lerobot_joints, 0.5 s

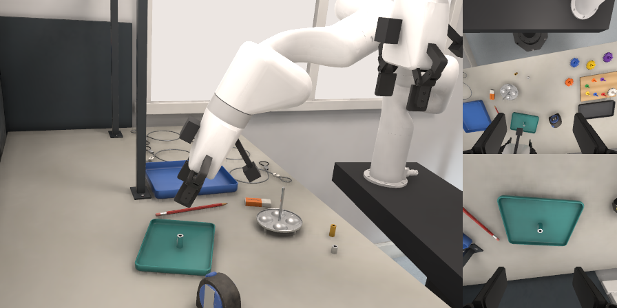R joints 55 49 -33 73 10 45 -143, 699 30 132, 42 -6 -91, 14 99 0, 89. L joints 50 -21 -13 116 -5 84 -142, 370 128 336, 0 0 -100, 0 100 0, 89. Camera 789 765 474, -21 -91 -35, -98 20 8
{"right_j1.pos": 55.0, "right_j2.pos": 48.6, "right_j3.pos": -33.3, "right_j4.pos": 73.2, "right_j5.pos": 10.4, "right_j6.pos": 44.6, "right_j7.pos": -142.5, "right_grip.pos": 100, "left_j1.pos": 50.0, "left_j2.pos": -21.4, "left_j3.pos": -13.5, "left_j4.pos": 116.4, "left_j5.pos": -4.9, "left_j6.pos": 84.5, "left_j7.pos": -142.1, "left_grip.pos": 100}

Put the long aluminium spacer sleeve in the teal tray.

{"done": true}
